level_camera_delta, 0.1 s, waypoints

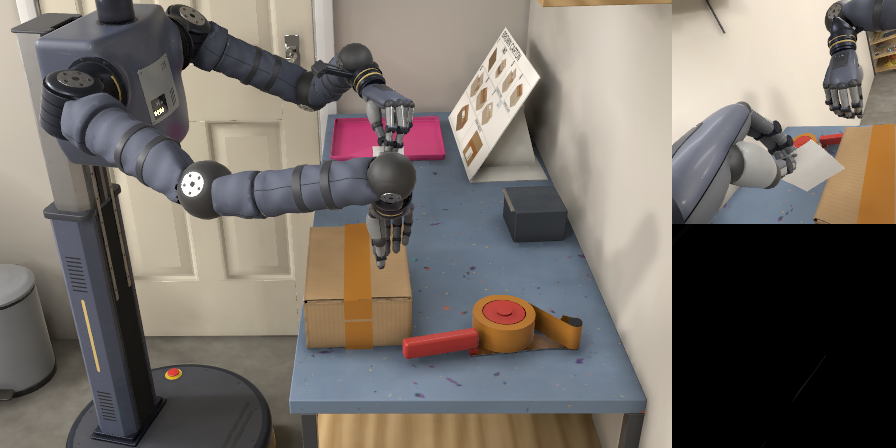R 48 712 1171, 0 100 0, 2 0 100, 24, tips 15 27 125, 21 66 126, 4 66 125, -13 67 122, -28 69 109. L 76 624 1414, 6 85 -52, -56 46 69, 0, tips 15 -42 124, 24 -53 125, 6 -52 125, -10 -43 56, -22 -42 51. Base. Camera 889, -2 49 87, 100 4 0

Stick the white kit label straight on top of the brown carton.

R500500500500501500499t500501500i500500500m500500500r500500500l500500500 L478508449491529503500t502487496i499506498m499507497r500500500l500500500 B500500500
